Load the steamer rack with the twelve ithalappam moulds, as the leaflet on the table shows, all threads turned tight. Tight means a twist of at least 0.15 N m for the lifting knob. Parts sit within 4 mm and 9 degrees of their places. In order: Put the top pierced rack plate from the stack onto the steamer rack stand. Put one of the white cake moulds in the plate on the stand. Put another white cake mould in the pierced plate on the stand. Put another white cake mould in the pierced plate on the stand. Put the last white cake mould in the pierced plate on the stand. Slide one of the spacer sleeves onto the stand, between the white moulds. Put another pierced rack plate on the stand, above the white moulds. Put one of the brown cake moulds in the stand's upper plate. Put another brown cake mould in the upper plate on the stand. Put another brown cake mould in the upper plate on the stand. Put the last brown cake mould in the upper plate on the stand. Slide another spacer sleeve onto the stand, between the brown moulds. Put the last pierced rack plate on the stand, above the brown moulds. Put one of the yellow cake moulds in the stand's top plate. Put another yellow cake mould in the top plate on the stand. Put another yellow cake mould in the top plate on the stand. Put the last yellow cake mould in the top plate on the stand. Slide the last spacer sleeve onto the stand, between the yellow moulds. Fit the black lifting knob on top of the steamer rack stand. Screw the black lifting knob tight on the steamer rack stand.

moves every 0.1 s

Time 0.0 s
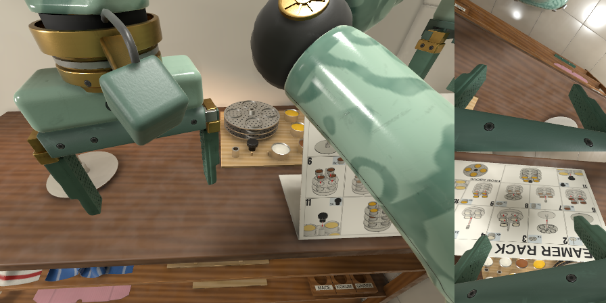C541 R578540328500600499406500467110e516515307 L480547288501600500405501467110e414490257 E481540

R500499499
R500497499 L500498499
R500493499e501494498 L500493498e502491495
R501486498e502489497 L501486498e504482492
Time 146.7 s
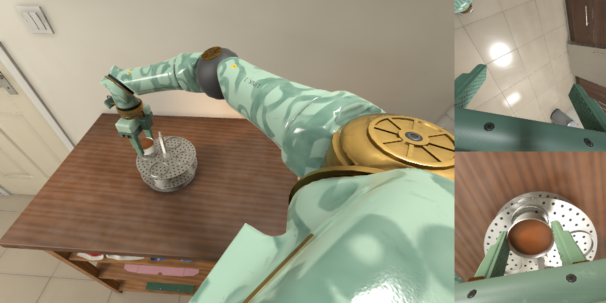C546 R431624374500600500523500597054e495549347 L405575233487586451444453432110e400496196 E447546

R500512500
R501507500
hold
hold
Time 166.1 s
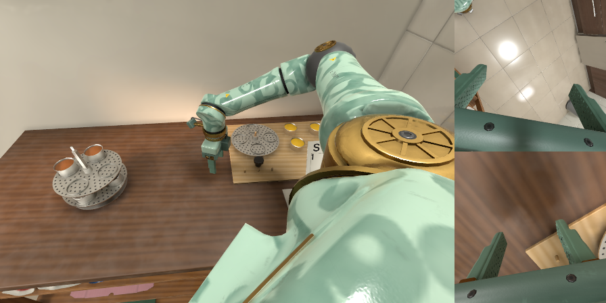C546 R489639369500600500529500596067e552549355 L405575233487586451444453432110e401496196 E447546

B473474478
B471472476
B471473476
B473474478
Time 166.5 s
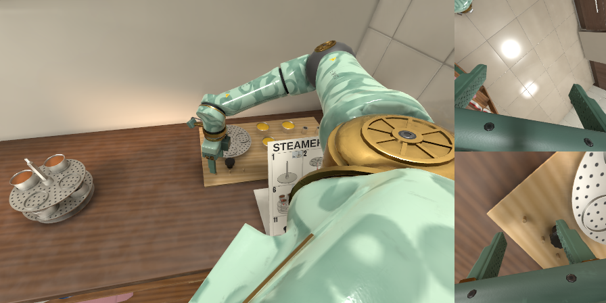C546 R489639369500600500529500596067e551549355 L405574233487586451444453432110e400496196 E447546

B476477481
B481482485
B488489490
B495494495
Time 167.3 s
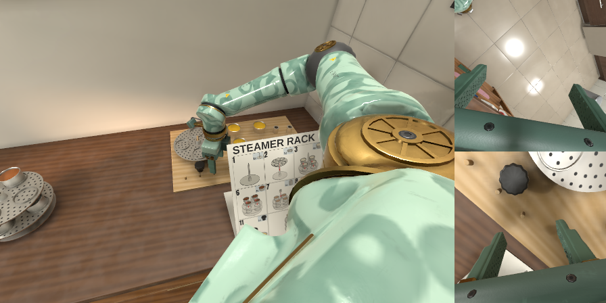C546 R489639369500600500529500596067e552549355 L405575233487586451444453432110e401496196 E447546

B477472479
B476469477
B476469477
B477471478
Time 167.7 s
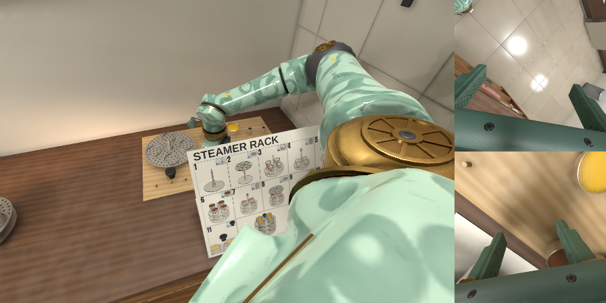C546 R489639369500600500529500596067e551549355 L405574233487586451444453432110e400496196 E447546

B479475481
B484480485
B489487490
hold
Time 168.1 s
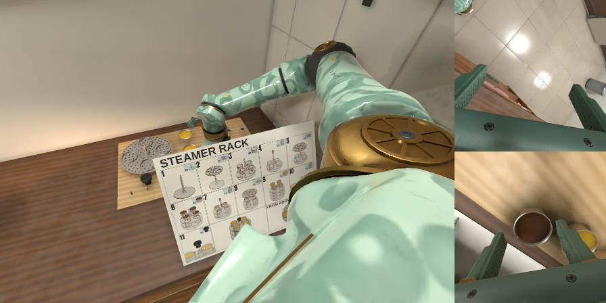C546 R489639369499600500529500596067e551549355 L405574233487586451444453432110e399496196 E447546

hold
hold
R500508499
R502516500
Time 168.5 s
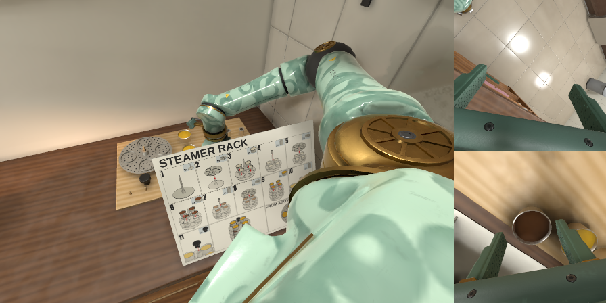C546 R489640369500600500529500596067e551549355 L405575233487586451444453432110e400496196 E447546

R502521499
R500519500
R500512499
hold
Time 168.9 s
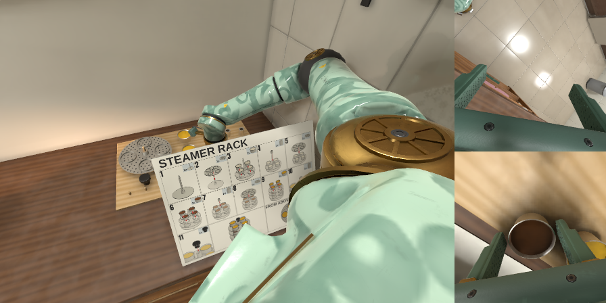C546 R489648369500600500529500596067e548552355 L405575233487586451444453432110e400496196 E447546

R501500500
hold
R500500500500500500484
hold
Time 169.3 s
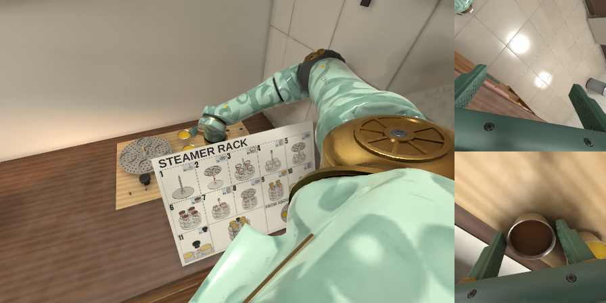C546 R489648369500600500529500596067e548552355 L405574233487586451444453432110e400496196 E447546

hold
R500499499500500500494
R500498499
R498493499
R495487499500502500500
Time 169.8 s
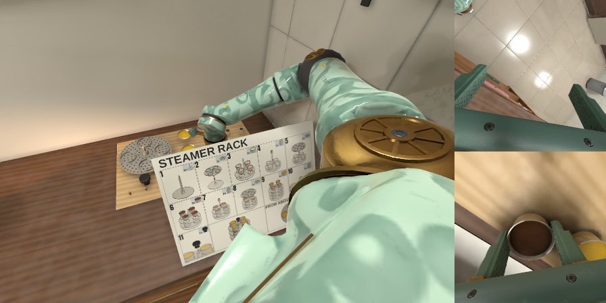C546 R489648369500600500529500596054e548552355 L405574233487586451444453432110e400496196 E447546

R486481496500505500500
R477479493500508500500
R466477490500512499500
R460477488500514499500
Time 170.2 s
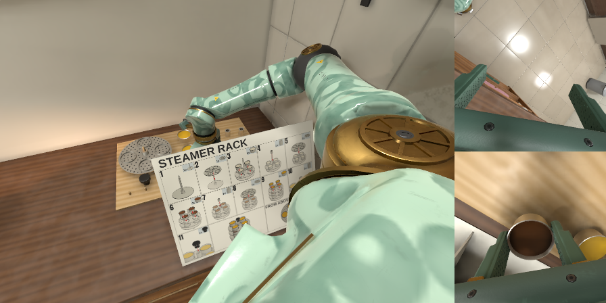C546 R480639366500600500540500592054e543550356 L405574233487586451444453432110e400496196 E447546

R456478487500515500500
R456479486501516501500
R456479486501516500500
R457480486500515500500
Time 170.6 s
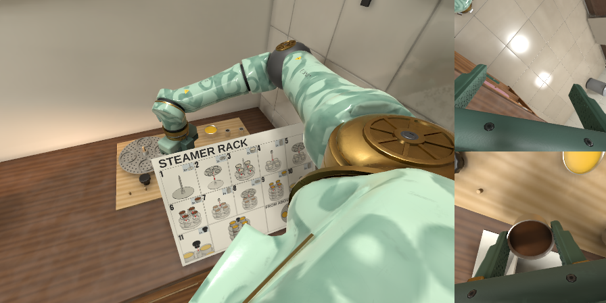C546 R464631361500600500558500582054e529549357 L405574233487586451444453432110e400496196 E447546

R461482488500514500500
R467484490500512501500
R475488493500509501500e477494496
R483491495500506500500
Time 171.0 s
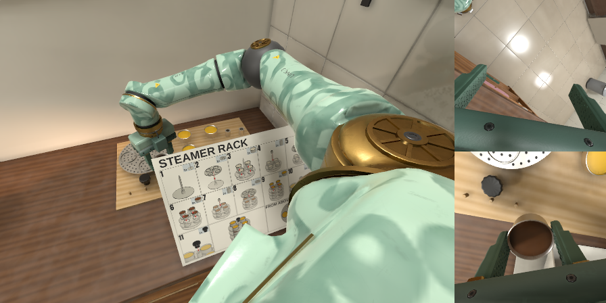C546 R448624357500600500572500569054e517547355 L405575233487586451444453432110e400496196 E447546

R491495497
hold
hold
hold
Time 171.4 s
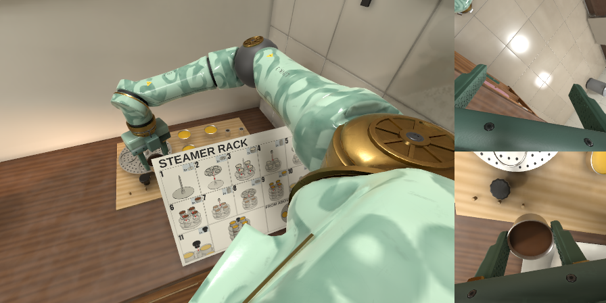C546 R445623356501600500575500566054e514547355 L405575233487586451444453432110e400496196 E447546

hold
hold
R501499500
R502499500
hold
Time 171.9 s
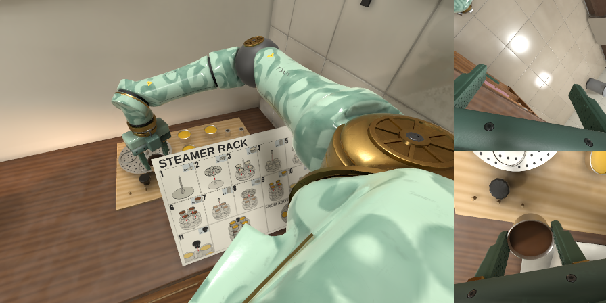C546 R445623356500600500575500567054e514546355 L405575233487586451444453432110e400496196 E447546

hold
hold
B501501501
B505506505
B510514510
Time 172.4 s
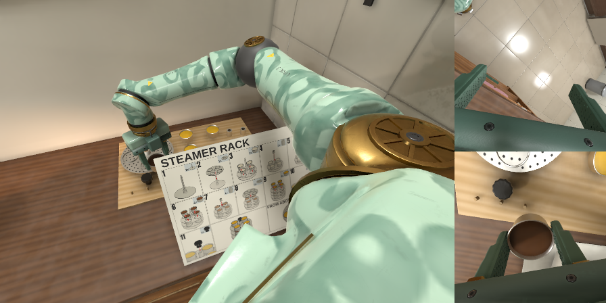C546 R445623356500600500575500567054e514546354 L405574233487586451444452432110e399496196 E447546

B515521516
B519527520
B522530523
B523532524
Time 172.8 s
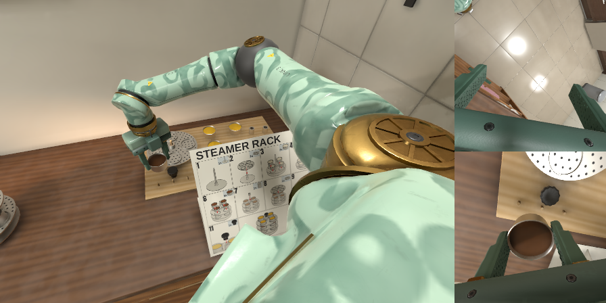C546 R445623356501600500575500567054e515546355 L405575233487586451444453432110e400496196 E447546

B522531523
B521529521
B518525519
B513519514
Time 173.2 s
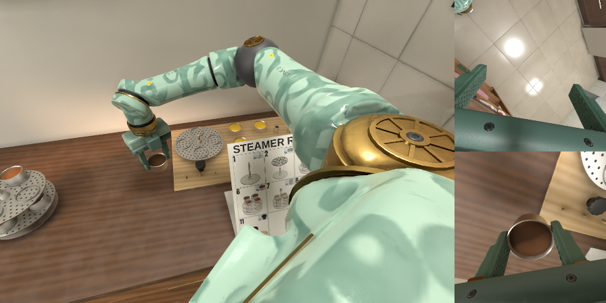C546 R445623356501600500575500567054e517546355 L405575233487586451444453432110e401496197 E447546

B508511508
R503499500 B504505504
B504504504
B508508507
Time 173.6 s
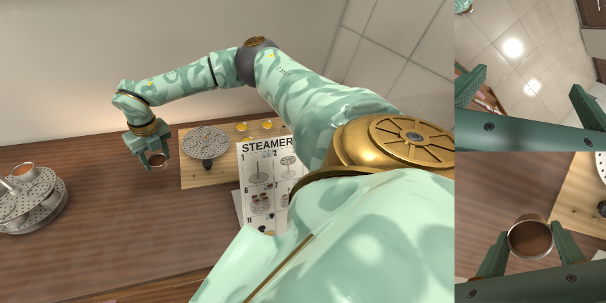C546 R445623356500600500575500567054e514546354 L405574233487586451444453432110e399496196 E447546

B514514512
B518518516
B521521518
B523523520
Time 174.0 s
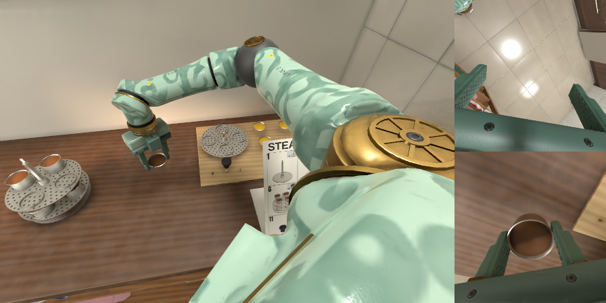C546 R445623356501600500575500567054e517546355 L405575233487586451444453432110e401496197 E447546

B524525521
B523525521
B522523520
B520520518
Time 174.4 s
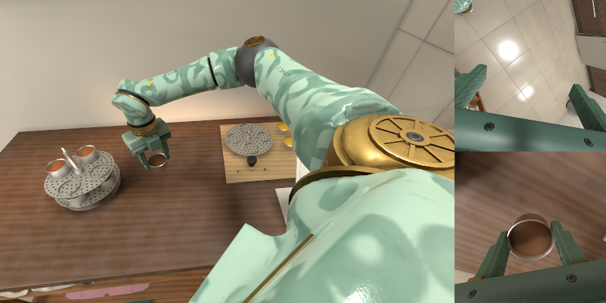C546 R445623356501600500575500567054e518546355 L405575233487586451444453432110e402496197 E447546

B517517514
B512512510
B507507506
B504503503
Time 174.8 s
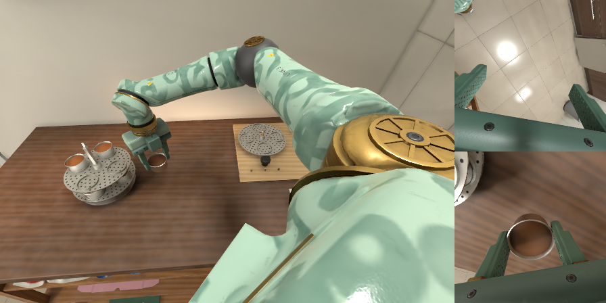C546 R445623356501600500575500567054e515546355 L405575233487586451444453432110e400496196 E447546

R502499500 B504503504
B508506507
B513510510
B517513513
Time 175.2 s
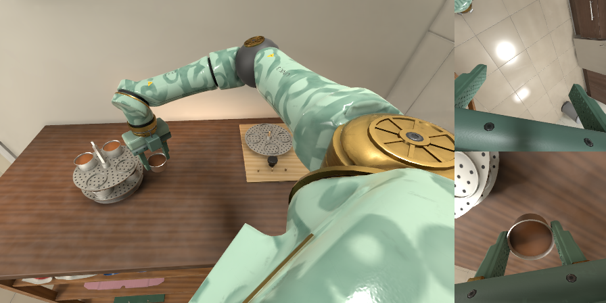C546 R445623356500600500575500567054e516547355 L405574233487586451444453432110e401496197 E447546

B520516516
B523518518
B524519519
B525519520
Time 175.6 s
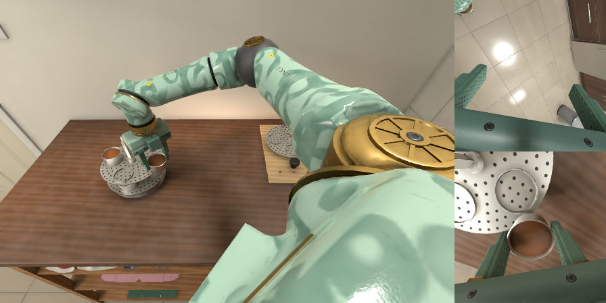C546 R445623356500600500575500567054e514546355 L405574233487586451444453432110e400496196 E447546

B525519519
B523518518
B520516516
B517513513
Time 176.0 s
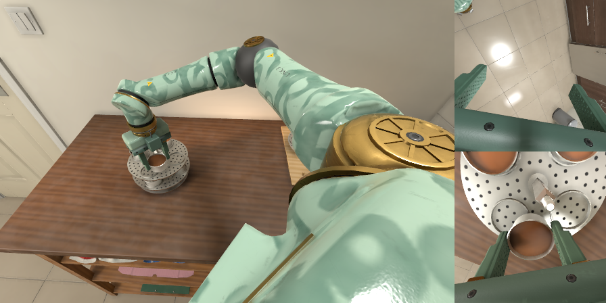C546 R445623356501600500575500567054e515546355 L405575233487586451444453432110e400496196 E447546

B513510510
B509506507
hold
hold
